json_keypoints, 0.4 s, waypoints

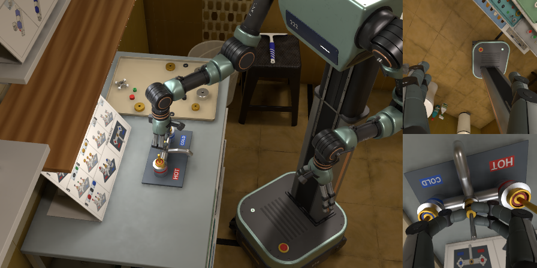R 536 -208 929, 0 0 -100, 77 64 0, 7, tips 0 -13 129, 12 10 131, -12 11 131. L 243 249 967, -1 -2 -100, -7 -100 2, 126, tips 0 75 145, 12 -74 147, -12 -74 147. Base. Camera 996 778 2244, -34 -55 -76, -84 54 -1
{"right": {"points": [535.5, -208.0, 1049.4, 525.6, -216.2, 929.4, 545.9, -199.1, 929.5], "thumb": [0.0, -13.1, 129.4], "index": [11.5, 9.8, 130.6], "middle": [-11.5, 11.2, 130.5]}, "left": {"points": [243.8, 251.5, 1086.6, 237.9, 176.5, 968.0, 247.5, 322.2, 965.3], "thumb": [0.0, 75.1, 145.4], "index": [11.5, -74.1, 146.5], "middle": [-11.5, -74.1, 146.5]}, "base": [0.0, 0.0, 0.000]}

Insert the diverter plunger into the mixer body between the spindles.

{"right": {"points": [535.4, -208.0, 1044.1, 526.9, -215.1, 924.1, 544.6, -200.3, 924.2], "thumb": [0.0, -11.8, 129.1], "index": [11.5, 8.9, 129.9], "middle": [-11.5, 7.5, 128.7]}, "left": {"points": [243.6, 251.3, 1086.6, 237.9, 176.4, 967.9, 247.4, 322.2, 965.4]}, "base": [-0.1, -0.1, 0.000]}
